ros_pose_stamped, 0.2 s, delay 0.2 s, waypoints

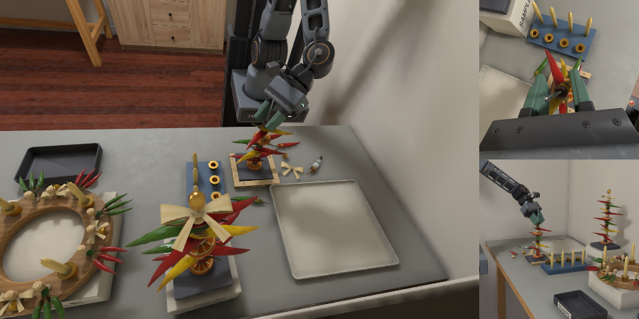R 447 -94 1017, 36 -61 -71, -86 -51 -1, 32. Base. Camera 854 -263 1392, -59 18 -78, 13 98 13
pose: {position: {x: 0.4469, y: -0.0935, z: 1.0175}, orientation: {x: 0.802, y: -0.459, z: 0.334, w: 0.187}}
gripper: {position: 0.0320}
base: {forward: 0.0000, left: 0.0000, turn_left: 0.000}

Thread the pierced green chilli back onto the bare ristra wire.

pose: {position: {x: 0.4472, y: -0.0939, z: 1.0312}, orientation: {x: 0.801, y: -0.461, z: 0.334, w: 0.187}}
